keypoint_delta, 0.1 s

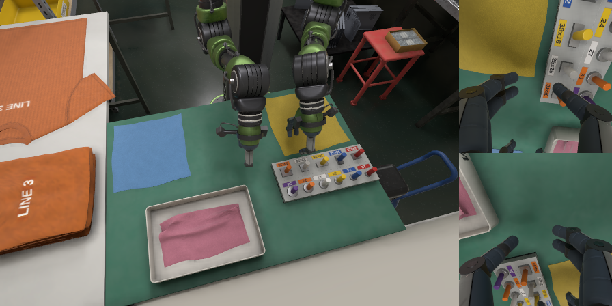R 52 614 319, 0 100 0, -6 0 100, 49, tips 0 -34 146, 12 32 147, -12 32 147. L 214 613 359, 1 100 0, 28 0 -96, 49, tips 0 34 146, 12 -33 147, -12 -32 147. Base. Camera 707, 0 89 46, 100 0 0

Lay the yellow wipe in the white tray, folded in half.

R525500529504499496498499505t500500500i500500500m500500500 L525501530503500496500499504t500500500i500500500m500500500 B500500500
